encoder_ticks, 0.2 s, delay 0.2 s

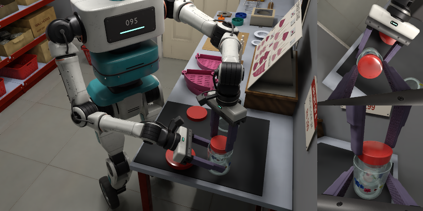R joints 24 5 -32 81 -131 39 -35, 596 80 49, 56 72 -40, 79 -61 0, 80. L joints 83 8 -75 52 -105 96 -50, 593 78 137, 0 0 -100, -100 3 0, 67. Torso joints 381. Base. Camera 1070 -412 814, -69 38 -62, 51 86 -4
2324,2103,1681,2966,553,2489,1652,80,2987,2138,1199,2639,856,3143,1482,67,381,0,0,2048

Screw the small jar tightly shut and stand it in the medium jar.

2324,2103,1681,2966,552,2489,1652,79,2972,2139,1192,2639,850,3127,1482,57,381,0,0,2048
